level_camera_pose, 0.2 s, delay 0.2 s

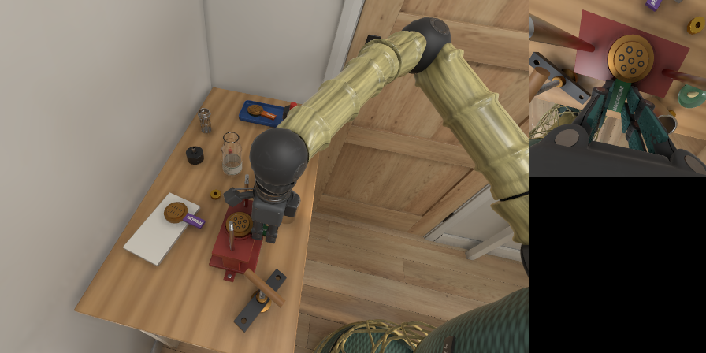R 39 519 269, -1 100 0, 22 0 98, 24. Camera 628, 5 78 62, 100 -7 0
R510630317499600500522500598024

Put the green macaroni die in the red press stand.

R510630317499600500522500598000
